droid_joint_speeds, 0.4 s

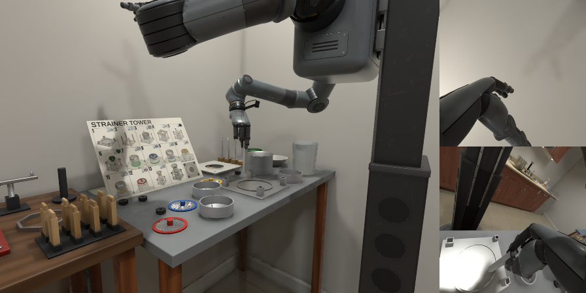R joints 25 36 -43 115 79 -91 -67, 377 -45 171, 0 -2 -100, -64 77 -1, 0, tips 16 35 123, 24 57 125, 6 45 63, -14 43 56. L joints 39 58 -28 123 -5 -59 -20, 653 231 631, 81 59 4, -59 81 -8, 96, tips 17 13 122, 29 -106 123, 6 -107 125, -18 -107 121. Torso joints 792. Base. Camera -131 775 312, 60 -79 -15, -80 -60 0

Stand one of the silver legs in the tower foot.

[0.12, -0.24, -0.43, 0.15, -0.09, -0.14, -0.05, 1.00, 0.000, 0.000, 0.000, 0.000, 0.000, 0.000, 0.000, 0.000, 0.000, 0.000, 0.000, 0.000, 0.00, 0.00, 0.00, 0.00, 0.00, 0.00, 0.00, 0.00, 0.000, 0.000, 0.000, 0.000, 0.000, 0.000, 0.000, 0.000, 0.000, 0.000, 0.000, 0.000, 0.000, 0.000, 0.000, 0.000]
